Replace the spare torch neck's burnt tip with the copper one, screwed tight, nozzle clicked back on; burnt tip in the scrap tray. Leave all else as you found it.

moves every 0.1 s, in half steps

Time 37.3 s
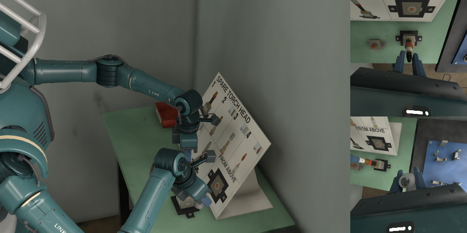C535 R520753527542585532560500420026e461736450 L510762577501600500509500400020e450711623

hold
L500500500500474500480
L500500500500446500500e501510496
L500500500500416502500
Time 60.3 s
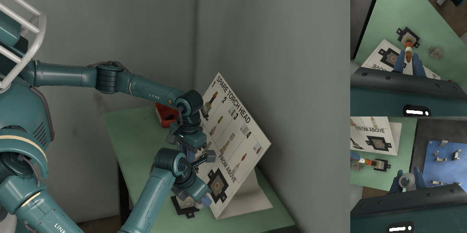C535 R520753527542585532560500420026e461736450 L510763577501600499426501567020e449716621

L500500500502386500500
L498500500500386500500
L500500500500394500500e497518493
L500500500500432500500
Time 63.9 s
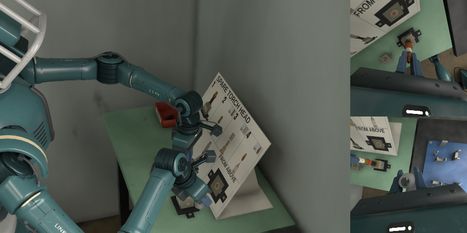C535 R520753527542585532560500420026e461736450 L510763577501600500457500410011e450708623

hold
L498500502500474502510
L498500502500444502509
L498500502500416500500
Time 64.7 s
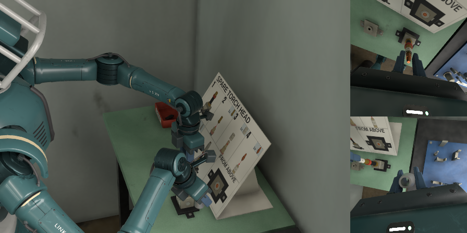C535 R520753527542585532560500420026e461736450 L510763577501600500559499419020e450709623

L500500502500386500500
L500500500500386500500
L500500500500386500500
L500500500500386500500
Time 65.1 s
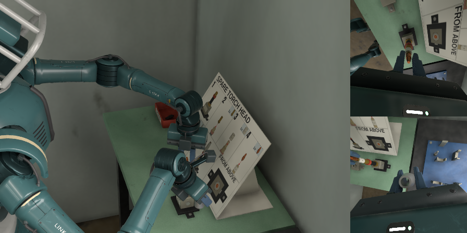C535 R520753527542585532560500420026e461736450 L510763577501600500599499490020e450711623

L500500500500386500500
L500500500500386500500
L500500500500386502500
L500500500500386500500e498514498
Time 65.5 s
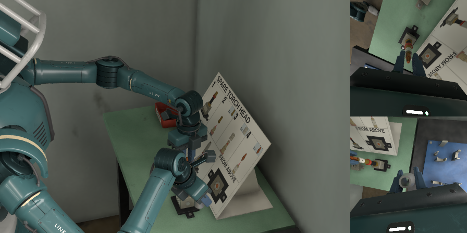C535 R520753527542585532560500420026e461736450 L510763577500600499575500567020e450712622

L500500500500384500500
L500500500500386500500
L500500500500386500500
L500500498500386500500
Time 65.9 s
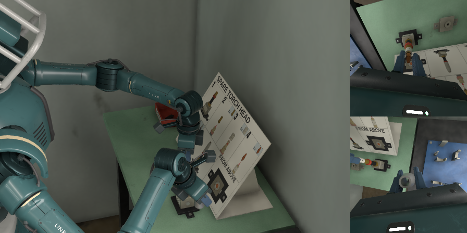C535 R520753527542585532560500420026e461736450 L510763577501600499511500599020e450714622

L500500500500386500500
L500500500500386502500
L500500500500386502500
L500500500502386500500
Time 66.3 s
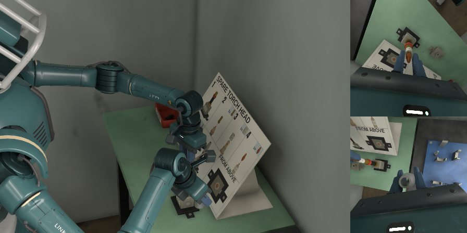C535 R520753527542585532560500420026e461736450 L510763577501600499426501568020e449716621

L500500500502386500500
L498498500500386500500e499516494
L500500500500392500500
L500500498500432500500
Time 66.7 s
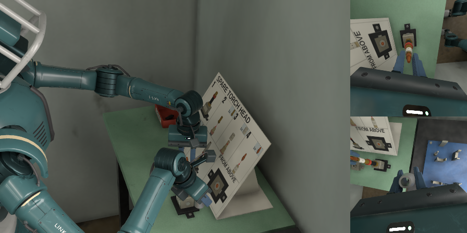C535 R520753527542585532560500420026e461736450 L510763577501600500400501503020e449719620

L500500500500474500500
hold
hold
L500500500500528500480
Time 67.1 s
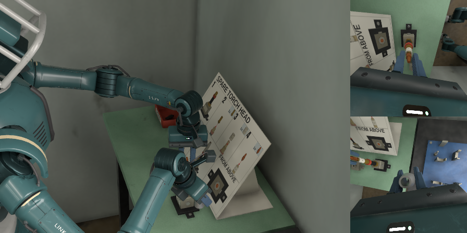C535 R520753527542585532560500420026e461736450 L510763577501600500400501493019e449719620

L500500500500556500500
L500500500500584500500
L500500500500602500500
L500500500500612500500
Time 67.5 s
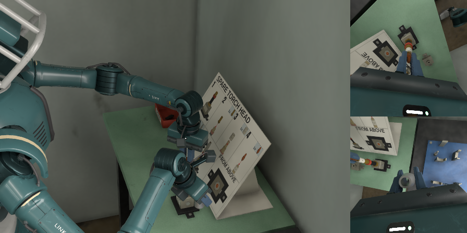C535 R520753527542585532560500420026e461736450 L510763577501600500416501555011e449717621

L500500500500614500500
L500500500500614500500
L500500500500614500500
L500500500500616500500
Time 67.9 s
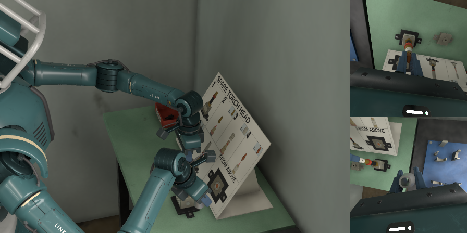C535 R520753527542585532560500420026e461736450 L510763577500600500484500599011e450715621

L500500500498616500500
L500500500498614500500
L500500500500614500500
L500500500500614500500
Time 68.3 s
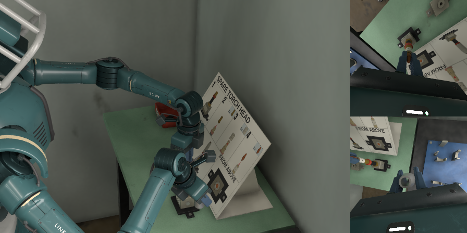C535 R520753527542585532560500420026e461736450 L510763577500600500563500578011e450713622

L500500500500614500500
L500500500498614500500
L500500500498614500500
L500500500500614500500
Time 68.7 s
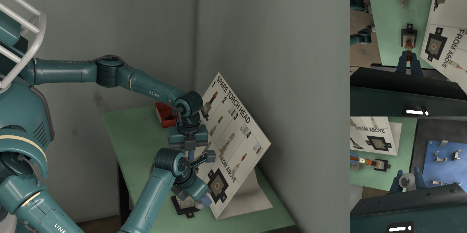C535 R520753527542585532560500420026e461736450 L510763577501600500600499506011e450711622

L500500500500614500500
L500500500500614500500
L500500500498614500500e500500502
L500500500500614500500
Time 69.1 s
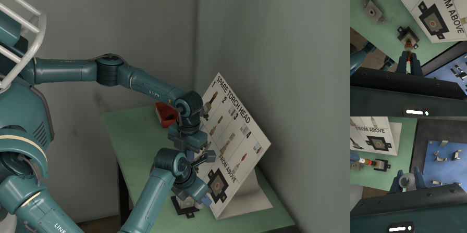C535 R520753527542585532560500420026e461736450 L510763577501600500572499430011e450710623

L500500500500616500500
L500500500500616500500
L500500500500614500500
L500500500500614500500
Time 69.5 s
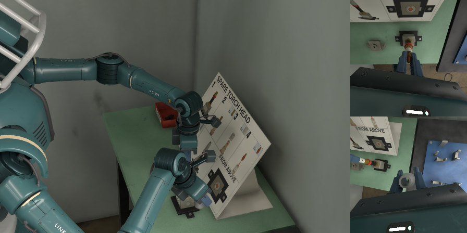C535 R520753527542585532560500420026e461736450 L510763577501600500496500400011e450709623

L500500500500606500500
L500500500500568500500
L500500500500526500500
hold
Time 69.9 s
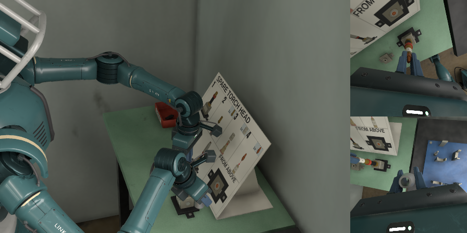C535 R520753527542585532560500420026e461736450 L510763577501600500457500410011e450708623

hold
L500500500500474500510
L500500500500446500509
L500500500500416500500
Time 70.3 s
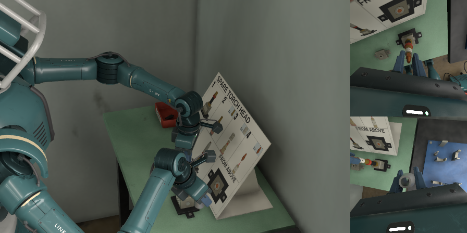C535 R520753527542585532560500420026e461736450 L510763577501600500481500402020e450708623

L500500500500396500500
L498500500500388500500
L498500500500386500500e500512498
L500500502500386500500
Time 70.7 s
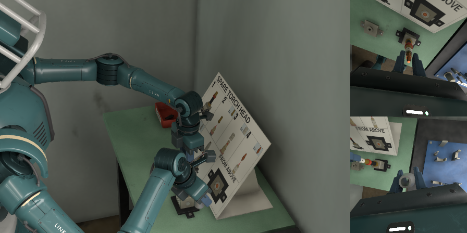C535 R520753527542585532560500420026e461736450 L510763577501600500559499419020e450710623

L500500500500386500500
L500500500500386500500
L500500500500386500500
L500500500500386500500
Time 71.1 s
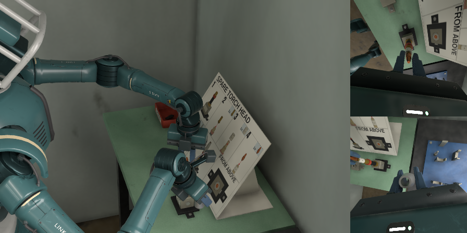C535 R520753527542585532560500420026e461736450 L510763577501600500599499489020e450711623

L500500500500386500500
L500500500500386500500
L500500500500386500500
L500500500500386500500
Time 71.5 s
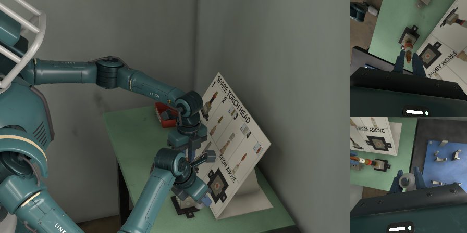C535 R520753527542585532560500420026e461736450 L510763577501600500575500566020e450712622

L500500500500386500500
L500500500500384500500e498514498
L500500500500384500500
L500500500500386500500
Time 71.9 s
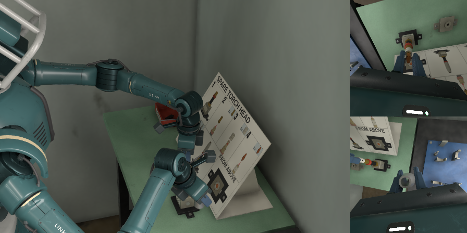C535 R520753527542585532560500420026e461736450 L510763577501600499501501600020e450714622

L500498500500386500500
L500500500502386500500
L500500500502386500500
L500500500500386500500
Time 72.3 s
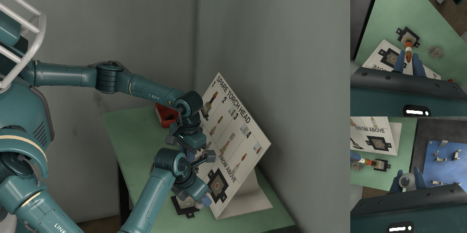C535 R520753527542585532560500420026e461736450 L510763577501600500427501568020e450716621

L500500500500386500500
L500500500500386500500
L500500500500394500500
L498500498500432500500
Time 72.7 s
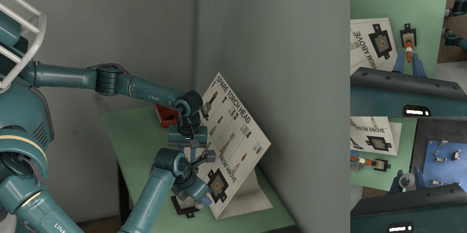C535 R520753527542585532560500420026e461736450 L510763577501600500400501497020e449718621

L498500500500474500500
L500500500
hold
L500500500500504500480
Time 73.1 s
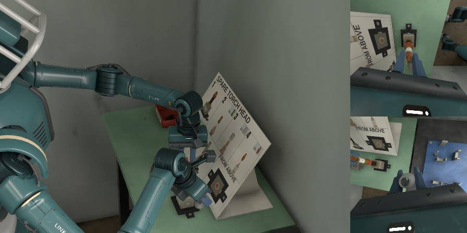C535 R520753527542585532560500420026e461736450 L510763577501600500400501492020e449718621

L500500500500526500500e500502498
L500500500500554500500
L500500500500584500500
L500500500500604500500
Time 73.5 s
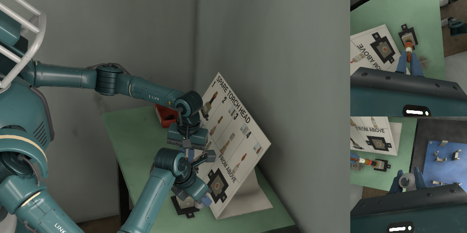C535 R520753527542585532560500420026e461736450 L510763577501600500407501537011e449718621

L500500500500612500500
L500500500500614500500
L500502500500614500500
L500502500500614500500
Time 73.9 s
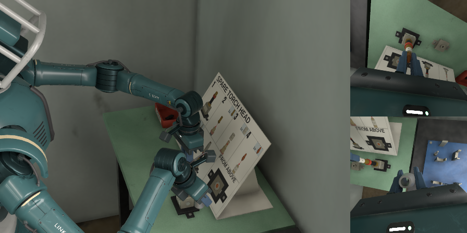C535 R520753527542585532560500420026e461736450 L510763577501600500465500594011e450715622

L498502500500614500500
L498502500500614500500
L498502500500614500500
L500502500500614500500
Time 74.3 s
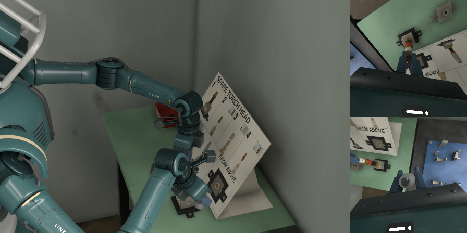C535 R520753527542585532560500420026e461736450 L510763577501600500546500589011e450713622

L500502502500616500500
L500502502500616500500
L500502502500614500500e502500498
L500502502500614500500
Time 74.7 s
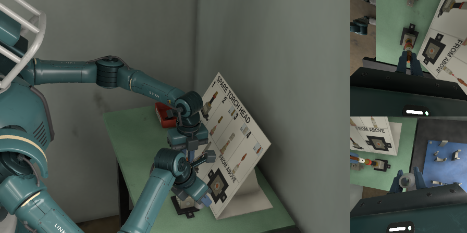C535 R520753527542585532560500420026e461736450 L510763577501600500597499526011e450712622

L500502502500614500500
L500502502500614500500
L500502502500614500500
L500502502500614500500
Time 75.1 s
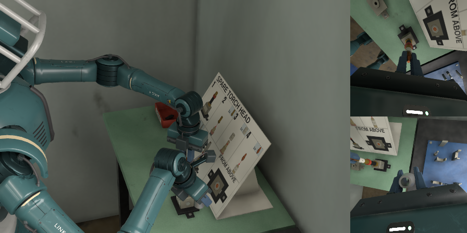C535 R520753527542585532560500420026e461736450 L510763577501600500584499445011e450710623

L500502502500614500500
L500502502500614500500
L500502502500614500500
L500502502500614500500
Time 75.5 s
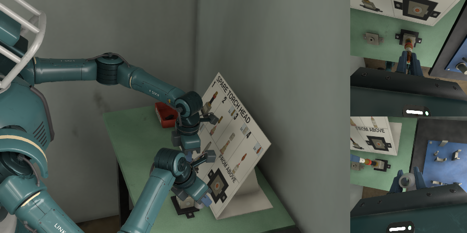C535 R520753527542585532560500420026e461736450 L510763577501600500516500401011e450709623

L500502500500614500500
L500502500500606500500
L500502500500568500500
L500502500500526500500
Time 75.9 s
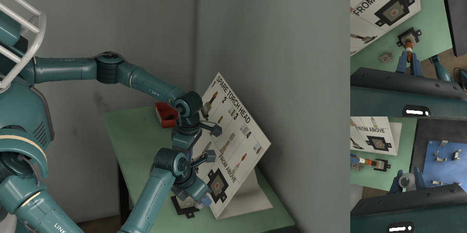C535 R520753527542585532560500420026e461736450 L510763577501600500456500410011e450708623

hold
hold
L500502500500480500510
L500502500500456500509
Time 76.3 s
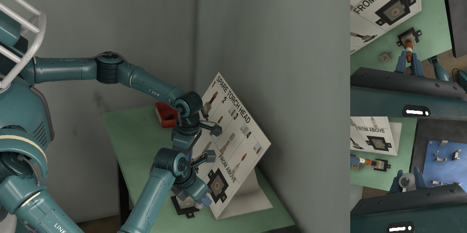C535 R520753527542585532560500420026e461736450 L510764577501600500465500406018e450708623

L500500500500426500500
L500498498500402500500
L500498498500392500500
L500500500500392500500e498512500
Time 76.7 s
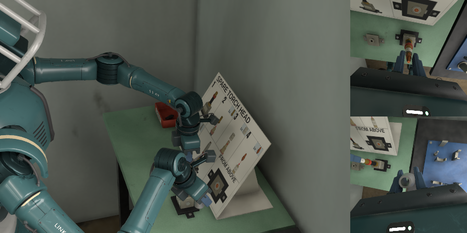C535 R520753527542585532560500420026e461736450 L510764577501600500533500406020e450709623

L500500500500390500500
L500500500500390500500
L500500500500390500500
L500500500500390500500
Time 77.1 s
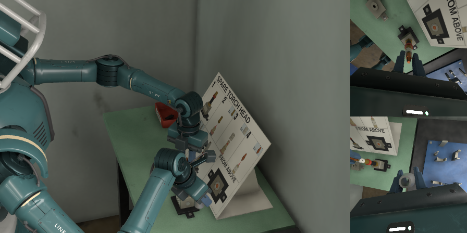C535 R520753527542585532560500420026e461736450 L510764577501600500591499458020e450711623

L500500500500390500500
L500500500500390500500
L500500500500390500500
L500500500500390500500
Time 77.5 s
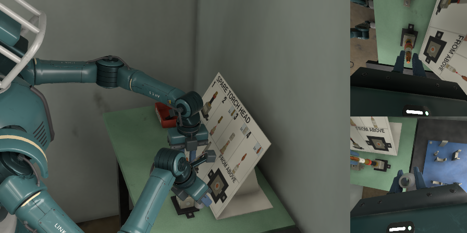C535 R520753527542585532560500420026e461736450 L510764577501600500593500536020e450712622

L500500500500390500500
L500500500500390500500
L500500500500392500500
L500500500500392500500e498514498
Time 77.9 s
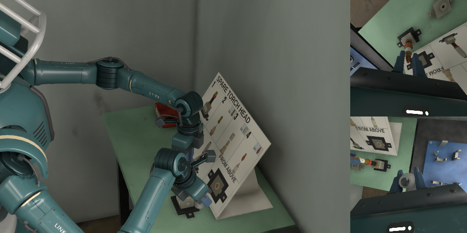C535 R520753527542585532560500420026e461736450 L510764577501600499539500592020e450713622

L500500500500390500500
L498500500502390500500
L500498500502390500500
L500500500500398500500
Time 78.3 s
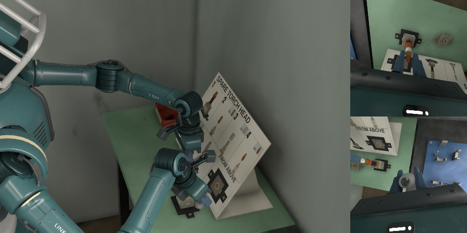C535 R520753527542585532560500420026e461736450 L510764577501600500462500592020e450715622

L500500500500434500500
L500500500500474500500
hold
hold
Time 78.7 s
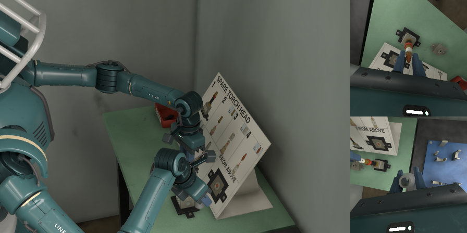C535 R520753527542585532560500420026e461736450 L510764577501600500444501583020e449716622

L500500500500542500480
L500500500500586500500
L500500500500608500500
L500500500500612500500
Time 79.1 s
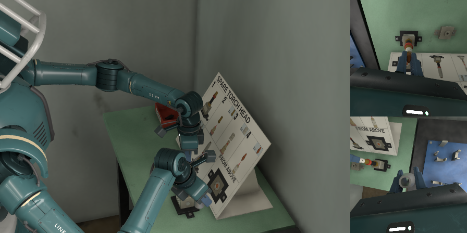C535 R520753527542585532560500420026e461736450 L510764577501600500500500600011e450714622

L500500500500614500500
L500500500500614500500
L500500500500614500500
L500500502500614500500
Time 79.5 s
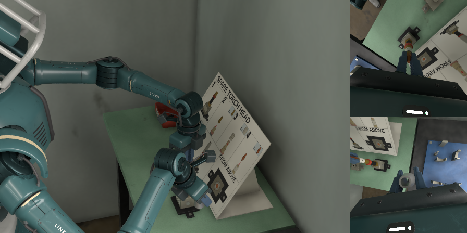C535 R520753527542585532560500420026e461736450 L510764577501600500574500567011e450712622

L500500502500614500500
L500500502500614500500
L500500502500614500500
L500500502500614500500
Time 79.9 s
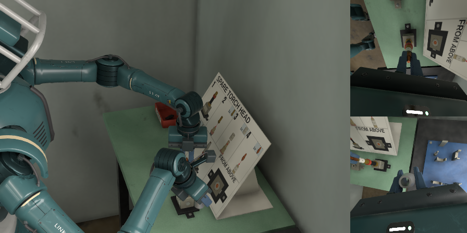C535 R520753527542585532560500420026e461736450 L510764577501600500600499501011e450711623

L500500502500614500500
L500500502500614500500
L500502502500614500500
L500502502500614500500
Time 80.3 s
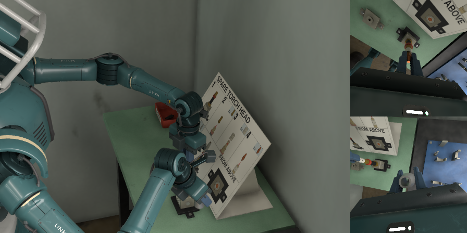C535 R520753527542585532560500420026e461736450 L510764577501600500560499420011e450709623

L500502502500614500500
L500502500500610500500e500504498
L500502500500590500500
L500500500500566500500
